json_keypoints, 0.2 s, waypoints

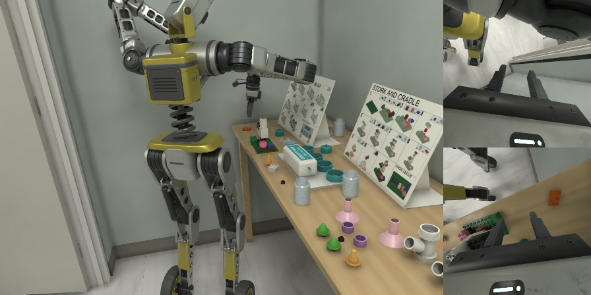R 386 -131 124, -7 16 -98, 94 35 -1, 52. L 156 204 352, -49 38 -78, 9 92 39, 46. Base. Camera -1096 -612 552, 86 37 -36, 37 -93 -9
{"right": {"points": [394.6, -150.4, 241.6, 351.8, -143.4, 124.1, 419.4, -118.1, 123.1]}, "left": {"points": [214.6, 157.8, 446.5, 159.0, 233.8, 365.2, 153.2, 173.7, 339.5]}, "base": [0.0, 0.0, 0.000]}

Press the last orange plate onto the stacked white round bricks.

{"right": {"points": [461.3, -79.9, 196.3, 424.9, -82.4, 76.4, 496.4, -72.3, 76.2]}, "left": {"points": [214.1, 157.9, 446.4, 158.7, 234.0, 365.1, 152.5, 173.8, 339.5]}}
